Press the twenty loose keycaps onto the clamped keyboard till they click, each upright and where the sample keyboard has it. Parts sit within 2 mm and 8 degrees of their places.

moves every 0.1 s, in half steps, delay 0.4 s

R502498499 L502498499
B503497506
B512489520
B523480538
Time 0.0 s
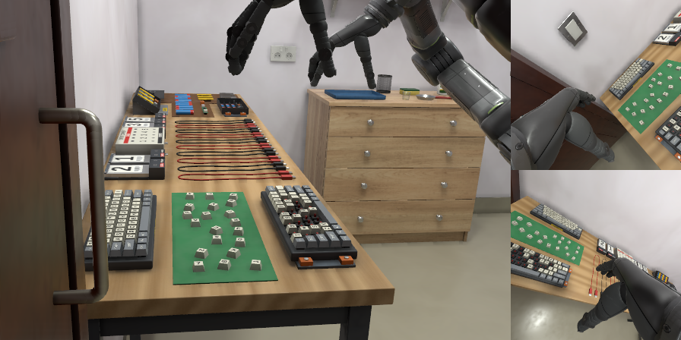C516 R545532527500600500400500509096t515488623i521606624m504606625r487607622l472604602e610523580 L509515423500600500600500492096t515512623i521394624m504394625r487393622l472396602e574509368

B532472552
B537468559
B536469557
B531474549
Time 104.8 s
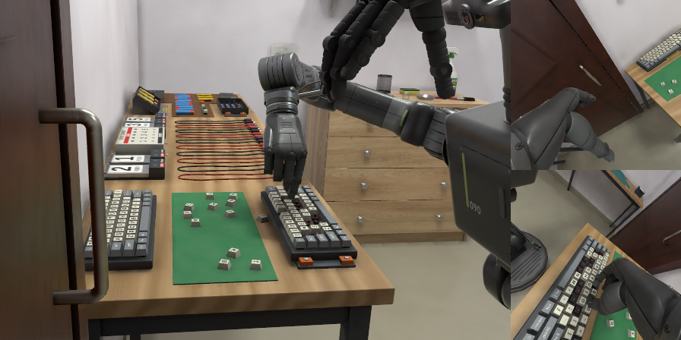C516 R518578488499599510513510401011t515528625i515565625m506544574r490540566l479539559e542542576 L533515381500600500599500517096t515512623i521394624m504394625r487393622l472396602e601519347

R399492536491550500500e506502508
R384506542492558502500e506502508
R387518543492558502500
R402534537493552504500
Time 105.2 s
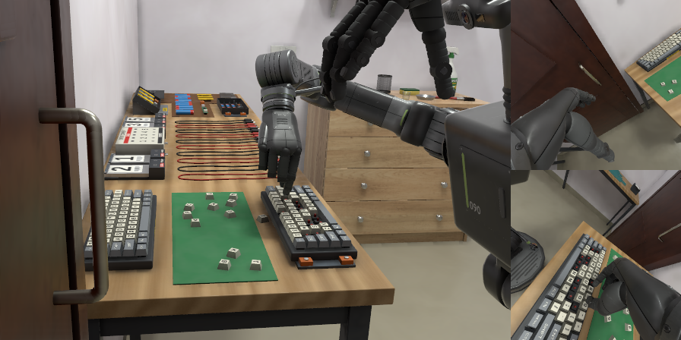C516 R514576489499600509507509401011t515528625i515565625m506544574r490540566l479539559e542542577 L533514381500600500599500517096t515512623i521394624m504394625r487393622l472396602e601518347

R420546529493542504500
R450546518496526505500
R475538509499514503500
R495522503
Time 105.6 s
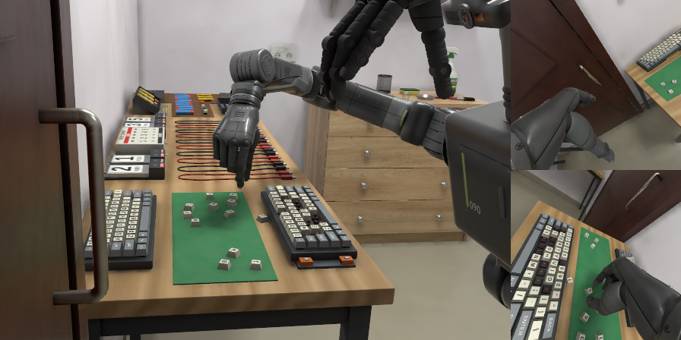C516 R493576496502600503471504404011t515528625i515565625m506544574r490540566l479539559e543543578 L533514381500600500599500517096t515512623i521394624m504394625r487393622l472396602e601518347

hold
R502500499
hold
hold
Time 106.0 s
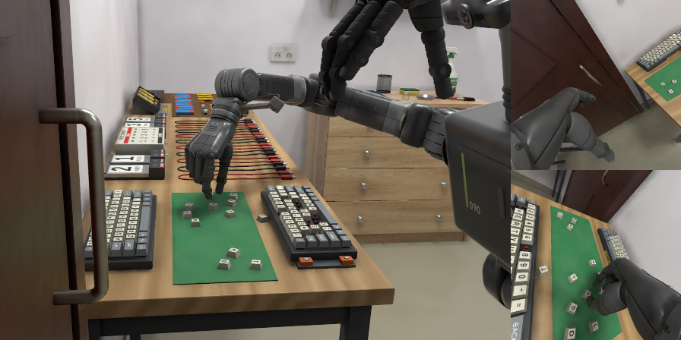C516 R481585500501600500452500413011t515528625i515565625m506544574r490540566l479539559e543547579 L533515381500600500599500517096t515512623i521394624m504394625r487393622l472396602e601518347

R503498501
hold
hold
hold
R503514501498502501500t500506500i500495500
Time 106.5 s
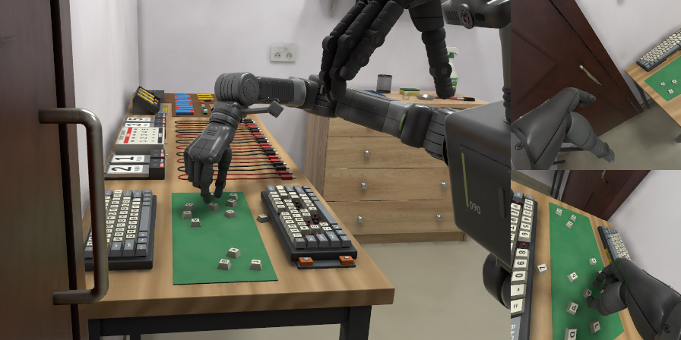C516 R481586500500600501451500413011t515528625i515565625m506544574r490540566l479539559e543547579 L533515381500600500599500517096t515512623i521394624m504394625r487393622l472396602e601518347

R503528501498504501500
R503526501500504500500t500506500i501494500
Rt500506500i501494500
Rt500502499i500498499
R501498502t501506498i501495498m500500498r500500498l500501499e499492498
R501488502m500500497r500500497l500501498
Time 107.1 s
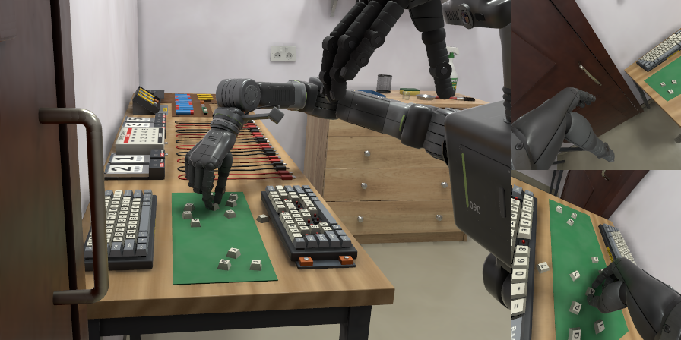C516 R481590500500600500450500414004t515533625i515561626m506544574r490540566l479539559e543548580 L533515381500600500599500517096t515512623i521394624m504394625r487393622l472396602e601518347

R504476500t501507498i501494498m500500497r500500497l500500497
R519474492500502500500m500500497r500500497l500500498
R538480482500506500500m500500497l500501498
R563482469500520500500
